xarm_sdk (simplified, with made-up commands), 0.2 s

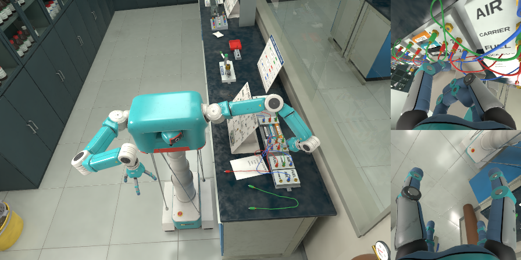R 401 -120 1176, 0 0 -100, 0 100 0, 126, tips 0 -73 123, 72 0 123, 0 72 123, -72 0 123. L 112 689 988, -59 -33 -74, 73 16 -66, 0, tips 0 -18 96, 20 0 123, 0 17 68, -20 0 123. Base. Camera 1050 222 2226, -67 -5 -74, 3 100 -8
right.set_servo_cartesian([401.3, -119.9, 1175.9, -180.0, -0.1, -180.0])
right.set_gripper_position(850)
right.move_thumb(0.0, -72.6, 123.2)
right.move_index(72.4, 0.0, 123.3)
right.move_middle(0.0, 72.4, 123.3)
right.move_ring(-72.4, 0.0, 123.3)
left.set_servo_cartesian([111.5, 689.0, 988.4, -138.2, 8.6, 109.8])
left.set_gripper_position(0)
left.move_thumb(0.0, -17.5, 95.8)
left.move_index(19.8, 0.0, 123.3)
left.move_middle(0.0, 16.7, 67.6)
left.move_ring(-19.5, 0.0, 123.1)
base.move(0.0, 0.0, 0.0)

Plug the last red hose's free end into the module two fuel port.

right.set_servo_cartesian([400.8, -120.2, 1176.1, -180.0, -0.1, -180.0])
right.move_thumb(0.0, -72.5, 123.2)
left.set_servo_cartesian([119.0, 663.1, 1016.0, -144.9, 19.8, 99.6])
left.move_thumb(0.0, -23.3, 85.2)
left.move_index(19.3, 0.0, 122.6)
left.move_middle(0.0, 17.5, 78.8)
left.move_ring(-20.1, 0.0, 122.7)
